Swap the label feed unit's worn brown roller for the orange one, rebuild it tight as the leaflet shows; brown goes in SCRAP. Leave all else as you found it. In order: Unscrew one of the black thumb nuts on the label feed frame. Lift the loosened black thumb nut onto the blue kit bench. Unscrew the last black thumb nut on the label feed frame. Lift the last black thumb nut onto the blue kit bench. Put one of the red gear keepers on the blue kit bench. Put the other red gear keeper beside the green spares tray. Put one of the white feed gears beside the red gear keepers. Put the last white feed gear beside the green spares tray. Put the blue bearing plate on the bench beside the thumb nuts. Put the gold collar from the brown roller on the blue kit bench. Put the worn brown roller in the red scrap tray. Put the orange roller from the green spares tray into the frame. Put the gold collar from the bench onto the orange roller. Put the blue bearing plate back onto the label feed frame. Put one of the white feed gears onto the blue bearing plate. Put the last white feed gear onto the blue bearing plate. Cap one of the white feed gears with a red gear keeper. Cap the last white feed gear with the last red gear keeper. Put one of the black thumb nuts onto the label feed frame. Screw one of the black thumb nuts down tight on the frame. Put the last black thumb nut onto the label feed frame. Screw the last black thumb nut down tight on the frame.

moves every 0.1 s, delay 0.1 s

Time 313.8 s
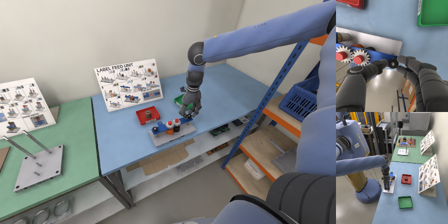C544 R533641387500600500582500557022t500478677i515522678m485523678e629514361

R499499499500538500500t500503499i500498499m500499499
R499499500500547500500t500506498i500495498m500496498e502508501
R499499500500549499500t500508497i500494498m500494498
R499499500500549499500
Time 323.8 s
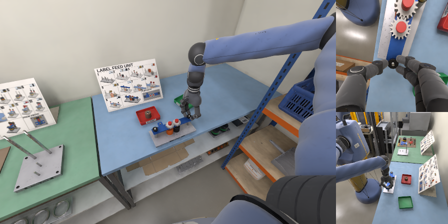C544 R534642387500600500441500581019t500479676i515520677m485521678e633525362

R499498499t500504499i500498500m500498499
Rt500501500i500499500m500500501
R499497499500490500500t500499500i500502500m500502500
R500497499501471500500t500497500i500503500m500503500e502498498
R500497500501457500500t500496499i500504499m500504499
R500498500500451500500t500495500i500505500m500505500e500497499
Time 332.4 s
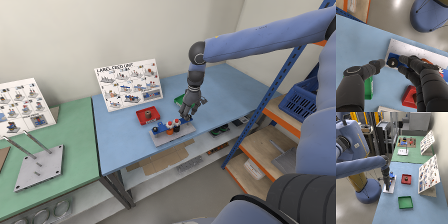C544 R534641388500600500429500429034t500471677i515527678m485527678e631518361

R498499499501451500500
R498498499500451500500e499497500
R498498499500451500500
R498498499500452500500e498496500
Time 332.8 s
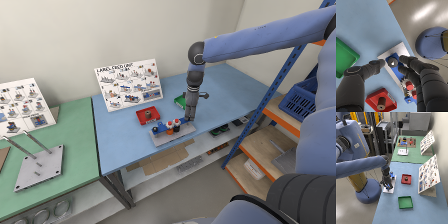C544 R533641388500600500493500400034t500471677i515527678m485527678e630518361

R498499498500452500500
R498498498500451500500e498496500
R499498498501451500500
R499498498501451500500e501494498
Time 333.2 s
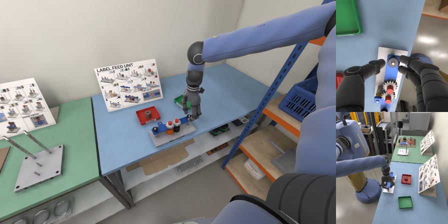C544 R533641388500600500560500420034t500471677i515527678m485527678e629515361

R499498497500451500500
R498498497500451500500e500496499
R499499497500452500500
R499499498500452500500e500496499
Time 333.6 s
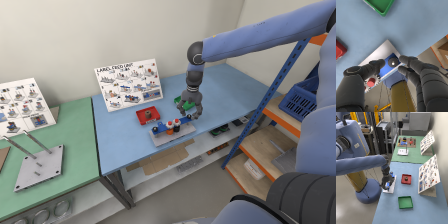C544 R533641388500600500598500479034t500471677i515527678m485527678e628513361

R500498498500451500500
R500498498500452500500e501495498
R500498498500467500500
R499498498
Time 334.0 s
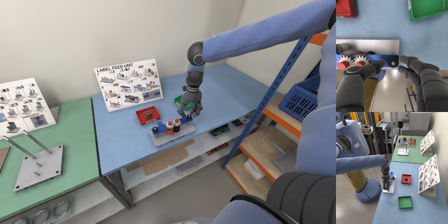C544 R533641387500600500588500547034t500471677i515527678m485527678e627510361

R499499498500498500500
R499499499
Rt500503500i500498500m500498500
Rt500505500i500495500m500495500
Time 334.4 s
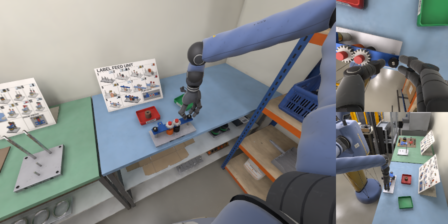C544 R533641387500600500582500557034t500471677i515527678m485527678e627510361

Rt500505500e504510501
R499500498t500505500i500495500m500495500
R500501499t500505500i500495500m500495500e507515501
R500500499t500501500i500499500m500499500e507512500
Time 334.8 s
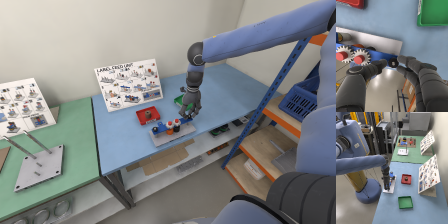C544 R533641387500600500582500557023t500477677i515522678m485523678e628512361

R499500498500501500500t500503499i500498499m500498499
R498500499500516500500t500507497i500496498m500495498
R498500499500535500500t500510496i500493497m500492497
R499499500500546500500i500493498e503507500
